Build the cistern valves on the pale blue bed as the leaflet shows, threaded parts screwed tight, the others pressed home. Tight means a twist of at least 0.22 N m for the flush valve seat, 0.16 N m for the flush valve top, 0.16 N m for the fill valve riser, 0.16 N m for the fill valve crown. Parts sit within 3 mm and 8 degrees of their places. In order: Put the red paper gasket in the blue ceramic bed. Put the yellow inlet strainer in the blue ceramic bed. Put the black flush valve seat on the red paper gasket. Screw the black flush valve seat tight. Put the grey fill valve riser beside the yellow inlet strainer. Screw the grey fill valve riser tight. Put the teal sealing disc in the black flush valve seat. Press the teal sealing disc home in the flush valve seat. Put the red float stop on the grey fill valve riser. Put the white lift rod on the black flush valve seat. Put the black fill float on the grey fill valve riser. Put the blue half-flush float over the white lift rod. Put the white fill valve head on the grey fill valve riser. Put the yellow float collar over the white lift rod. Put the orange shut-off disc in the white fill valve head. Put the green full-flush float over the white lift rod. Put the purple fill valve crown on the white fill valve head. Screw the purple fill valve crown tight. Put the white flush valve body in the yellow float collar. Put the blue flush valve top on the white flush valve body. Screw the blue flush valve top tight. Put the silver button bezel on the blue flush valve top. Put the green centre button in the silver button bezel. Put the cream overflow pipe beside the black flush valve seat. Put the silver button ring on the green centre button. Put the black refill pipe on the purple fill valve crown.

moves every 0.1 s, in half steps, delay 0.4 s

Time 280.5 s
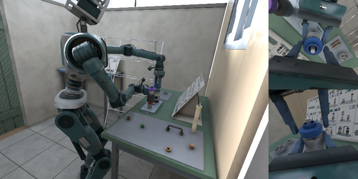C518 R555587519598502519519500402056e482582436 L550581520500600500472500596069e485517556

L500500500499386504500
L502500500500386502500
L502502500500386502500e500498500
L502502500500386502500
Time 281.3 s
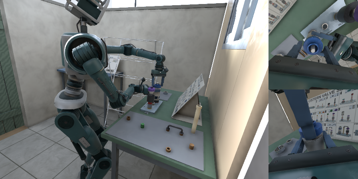C518 R555587519598502519519500402056e482582436 L550581520500600500406500465069e485516556

L502502502499386504500
L502500500499386504500e501490496
L500502500500386502500
L502500500502386502500
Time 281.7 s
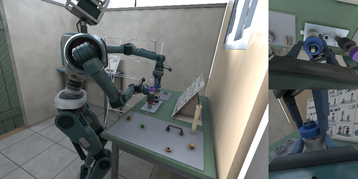C518 R555587519598502519519500402056e482582436 L550581520501600500462500407069e485515555

L502502500500386502500e500494498
L502502500500386502500
L500502500500386502500
L500502500499384504500e501490496
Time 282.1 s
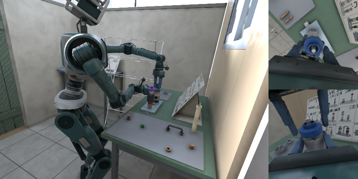C518 R555587519598502519519500402056e482583436 L550581520500600500542500409069e485513555

L502502500500386502500
L502500500500386502500
L500502500500386502500
L502502500500394502500e501490496
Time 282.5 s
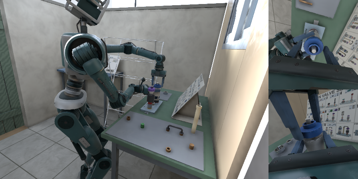C518 R555587519598502519519500402056e482583436 L550581520500600500595500469069e485513555

L502502500500432502500
L502500500500472500500
hold
L502502502500500500460
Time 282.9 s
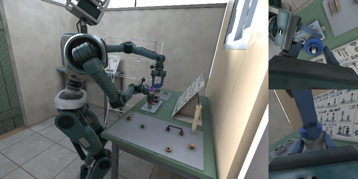C518 R555587519598502519519500402056e482583436 L550581520500600500587500548069e485511554

L502502500500502502460
L500502500500502502460
L500500500500500500460
L500500500500508500490
